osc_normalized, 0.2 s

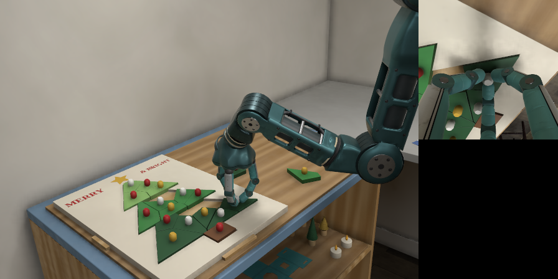R 370 194 44, 0 -1 -100, -100 1 0, 10, tips 0 -14 152, 11 7 152, -11 7 151. Base. Camera -279 785 566, 72 -58 -39, -64 -76 -6

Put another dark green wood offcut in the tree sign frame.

[0.000, 0.000, 0.000, 0.000, 0.000, 0.000, 1.00, 0.000, -0.026, 0.016, 0.037, 0.018, 0.026, -0.035, 0.025, 0.025, 0.000, 0.000, 0.000]
